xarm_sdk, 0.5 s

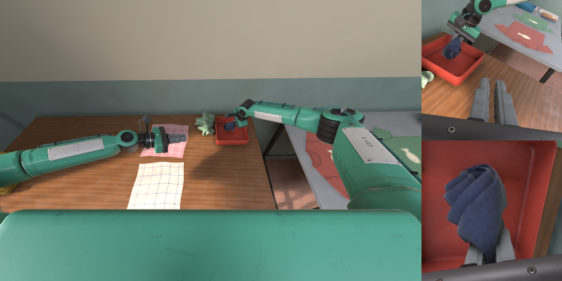R 746 -155 846, 30 15 -94, 89 31 33, 9. L 498 121 1038, 32 -89 -32, -92 -38 13, 8. Base. Head 0 54. Camera 129 1 1537, 58 0 -81, 0 -100 0
right.set_servo_cartesian([746.1, -155.1, 845.8, 160.7, -2.2, 109.8])
right.set_gripper_position(72)
left.set_servo_cartesian([498.0, 121.1, 1037.8, 158.6, -69.9, -47.6])
left.set_gripper_position(59)
base.move(0.0, 0.0, 0.0)
head.move(0.0, 54.3)

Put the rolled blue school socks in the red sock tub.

right.set_servo_cartesian([742.6, -158.3, 814.8, 158.2, -0.6, 109.8])
right.set_gripper_position(36)
left.set_servo_cartesian([498.0, 121.2, 1037.8, 158.8, -69.9, -47.8])
left.set_gripper_position(68)
